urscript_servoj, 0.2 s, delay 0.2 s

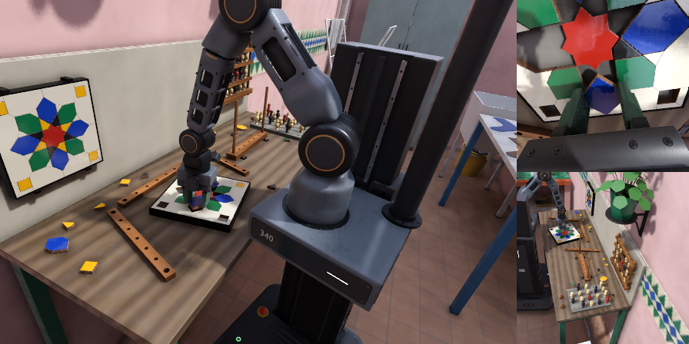R joints 77 35 130 1 14 77, 137 -323 49, 1 -1 -100, -43 90 -1, 42. Torso joints 552. Base. Camera 616 210 561, -71 -49 -50, -61 79 10
servoj([1.3385, 0.6088, 2.2710, 0.0121, 0.2525, 1.3437])
rq_move(142)
set_torso([0.552])
set_base([0.000, 0.000, 0.0000])

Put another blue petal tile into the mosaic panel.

servoj([1.3353, 0.6290, 2.2629, 0.0152, 0.2408, 1.3477])
rq_move(169)
set_base([0.000, 0.000, -0.0004])
